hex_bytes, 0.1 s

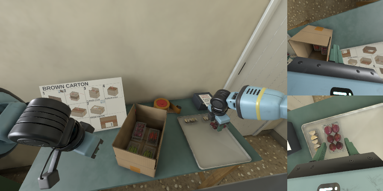R 410 560 409, 28 96 4, 14 0 -99, 58. L -160 379 180, 10 97 23, -94 2 34, 0. Base. Head -9 40. Camera 621, 0 64 76, 100 0 0

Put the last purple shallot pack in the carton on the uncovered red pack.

7F480B6C28168007BA7F8800800800800800800FF2800800800800800
